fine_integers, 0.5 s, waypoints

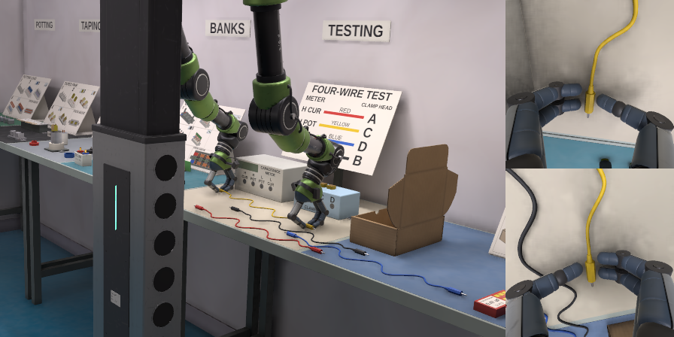R 398 -123 -1, 5 -1 -100, 99 -16 5, 18, tips 0 -17 127, 12 18 130, -12 18 130. L 471 367 -1, 5 0 -100, -100 -3 -5, 18, tips 0 17 127, 12 -18 131, -12 -18 130. Base. Camera -957 -1302 528, 68 71 -19, 73 -68 5
39836,-12341,-126,23639,20094,532,1815,0,-1728,12679,1152,1797,13036,-1151,1796,13036,47081,36740,-109,-22315,21589,-518,1829,0,1711,12701,1152,-1827,13085,-1151,-1828,13034,0,0,0

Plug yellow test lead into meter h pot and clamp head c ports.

39983,-12428,-636,23619,20065,535,1171,0,-1561,13005,1152,1297,13036,-1152,1296,13036,47171,36757,-598,-22318,21576,-522,1157,0,1514,12929,1151,-1314,13089,-1151,-1332,13123,0,0,0
